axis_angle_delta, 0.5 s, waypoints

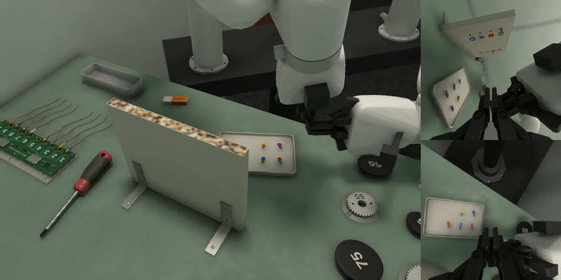R 561 -234 939, -29 21 -93, 19 97 16, 7. L 593 -218 917, -21 -98 0, -17 3 99, 3. Camera 997 -475 1339, -70 10 -71, 20 98 -6

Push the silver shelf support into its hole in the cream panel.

right position: -0.5 0.2 -0.1; rotation: -0.24 -0.96 -0.13 13.4; gripper: 2.2
left position: 0.0 0.0 0.0; rotation: -0.56 -0.38 -0.74 0.1; gripper: 0.0
